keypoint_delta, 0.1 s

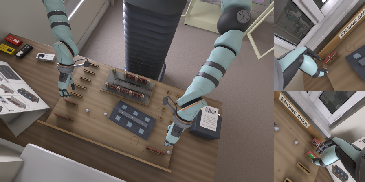R -280 641 270, -2 100 -6, -34 -7 -94, 22, tips 13 22 105, 17 57 106, 3 57 105. L 149 610 63, 0 100 0, 33 0 94, 20, tips 13 -17 104, 13 -62 106, 6 -36 62. Base. Camera 758, 4 92 40, 100 -4 0

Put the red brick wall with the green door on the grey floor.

R482509493500501502498499493t500500500i500500500m500500500 L500500500502500504499500496t500500500i500500500m500500499 B500500500
